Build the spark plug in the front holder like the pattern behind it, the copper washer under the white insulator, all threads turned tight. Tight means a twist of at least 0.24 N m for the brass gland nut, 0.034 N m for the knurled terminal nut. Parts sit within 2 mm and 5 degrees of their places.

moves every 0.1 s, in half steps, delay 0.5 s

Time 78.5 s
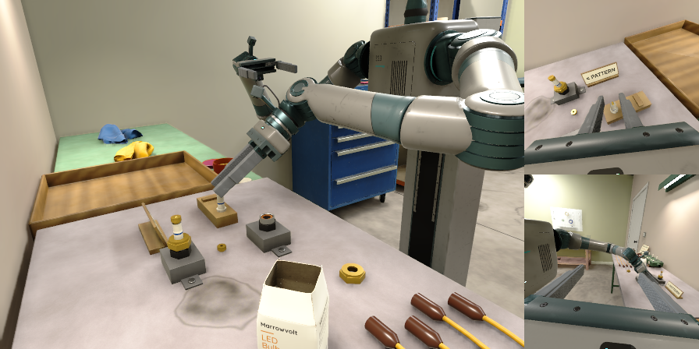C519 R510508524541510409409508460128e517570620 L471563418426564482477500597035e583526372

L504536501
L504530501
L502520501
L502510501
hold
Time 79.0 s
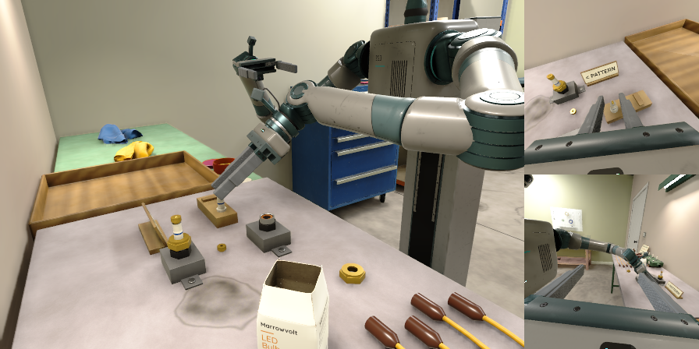C519 R510508524541510409409507460128e517570620 L471565418425564482477500597035e584526372

hold
hold
hold
L502498501500500500474
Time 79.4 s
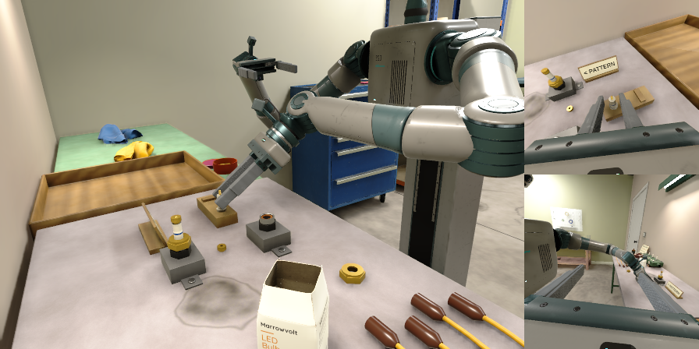C519 R510508524541510409409508460128e517570620 L471570417426564482477500597035e584529373

hold
hold
hold
hold
hold
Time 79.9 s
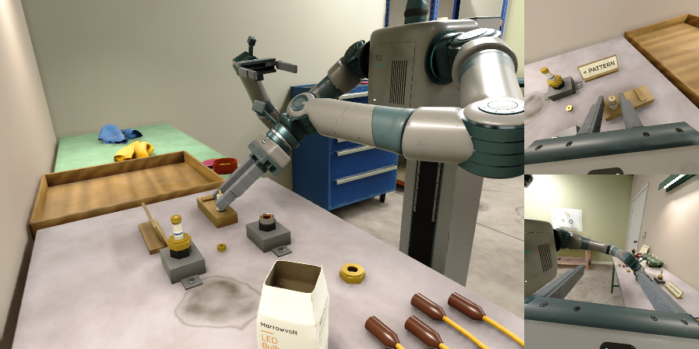C519 R510508524541510409409508460128e517570620 L471570418425564482477500597035e584529373

L503472499
L508444495
L528420474
L556414450e563442461
L585426422
L604442406
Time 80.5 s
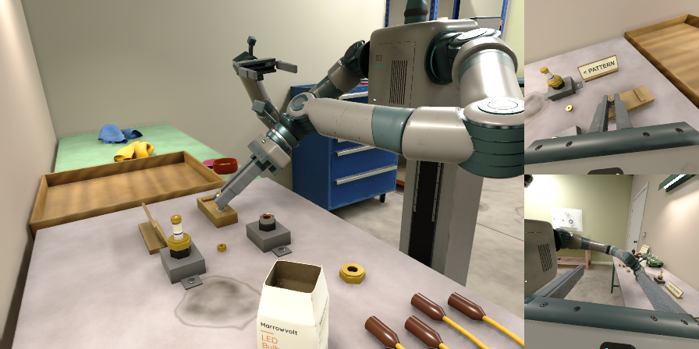C519 R510508524541510409409508460128e517570620 L471570418426564482477500597013e584529373

L611466398
L606486402
L580504427
L550514454
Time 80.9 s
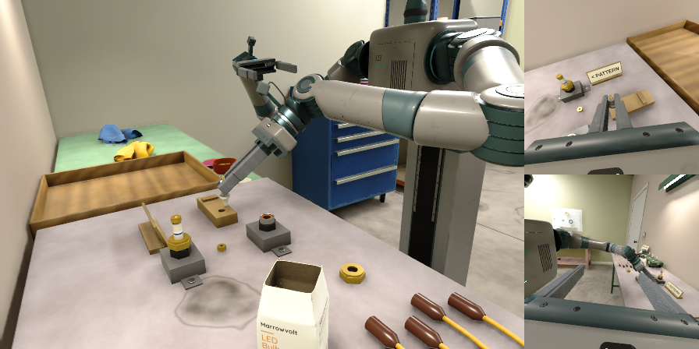C519 R509508524541510409409508460128e517570620 L476559413426564482477500597013e588524370

L525512479
hold
L504502499
hold
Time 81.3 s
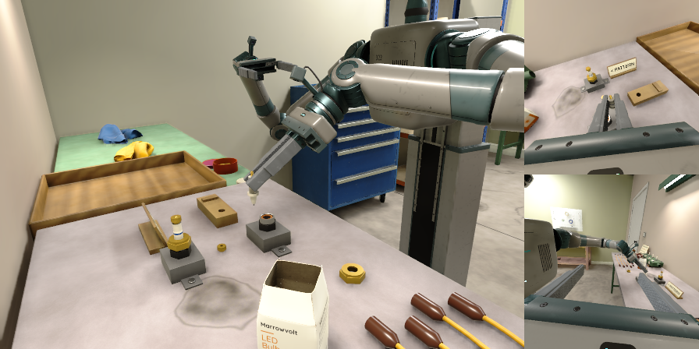C519 R510508523541510409409507460128e517570620 L492554398425564483477500597013e609517362

hold
hold
hold
hold
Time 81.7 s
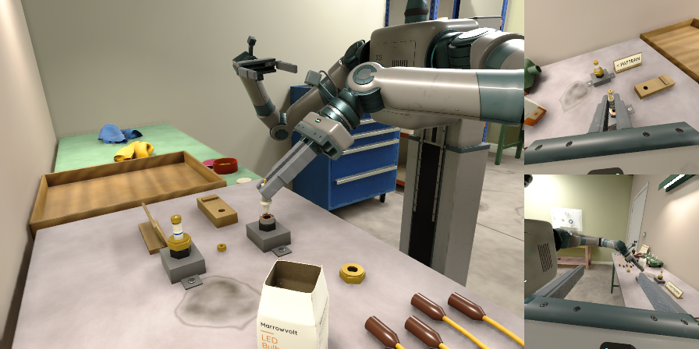C519 R509508523541510409409508460128e517570620 L496556394426564482477500597013e618516361

hold
L501498503
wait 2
L501506503
L501514504
L501524503
L501526503
L502526501
L501524503
L501520503
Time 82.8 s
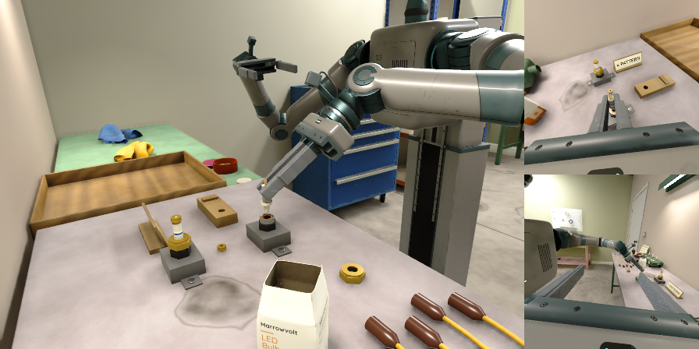C519 R510508523541510409409508460128e517570620 L496557394426564482477500597013e618516361

L501514503
L502508501
hold
hold
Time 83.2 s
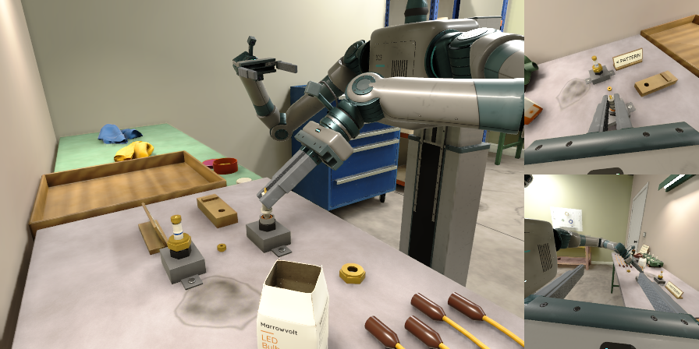C519 R510508523541511409409508460128e517570620 L496561394426565482477500597013e618518361

hold
hold
L502500501500500500540
L502500501500500500540
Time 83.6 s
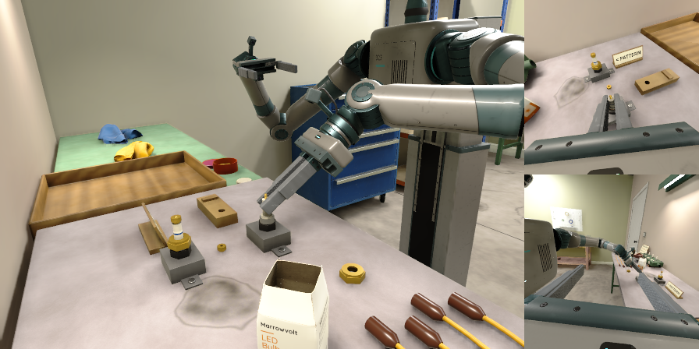C519 R510508523541511409409508460128e517570620 L496564394426564482477500597013e618519361

L501498503500500500529
hold
L501492503502500501500
L504470501507496498500e494482498
L508446496517488495500
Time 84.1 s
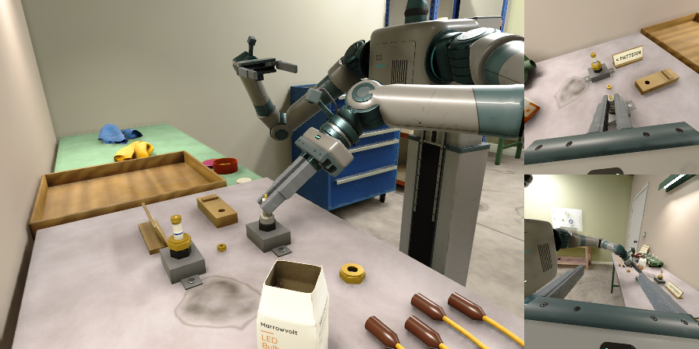C519 R510508524541510409409507460128e517570620 L496564394426564482477500597025e618519361

L525424479533472486500
L546420461550456480500
L567438443563440472500
L581464434569428468500
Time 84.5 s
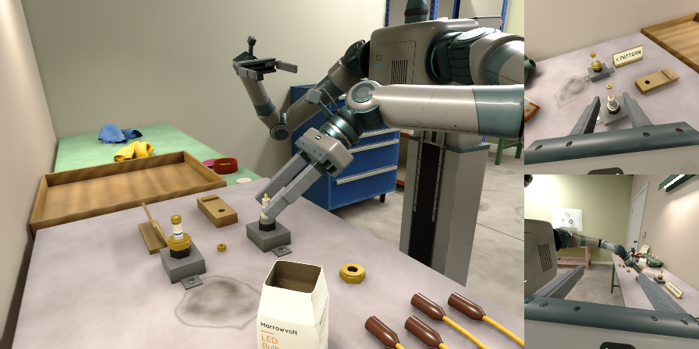C519 R510508523541510409409508460128e517570620 L496564394426564483477500597054e618519361

L586494431568420465500
L585512431564414464500
L581530434559410462500e498486499
L578540437553408460500e489494500
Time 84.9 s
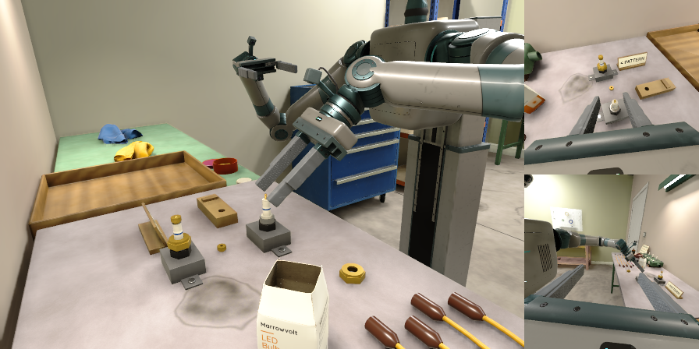C519 R510508523541510409409508460128e517570620 L499555391431571483466488593054e619514361

L576552438545404459500e480500501
L573562439539404457500e471508502
L567576445530406458500
L557586453523412459500
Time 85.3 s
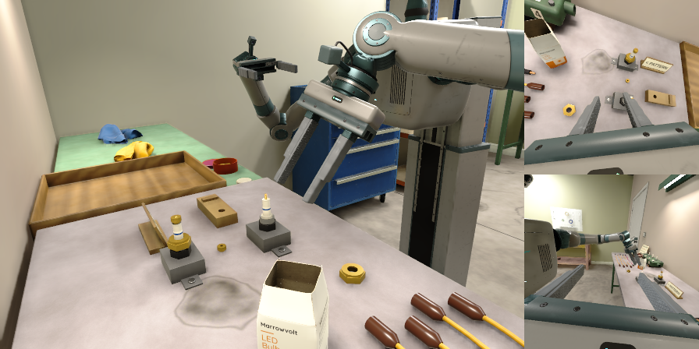C519 R510508523541510409409507460128e517570620 L511552380451586488429468563054e622509360

L542584466517428466500
L526570480510446474500
L513546492504468484500
L507524498501484492500
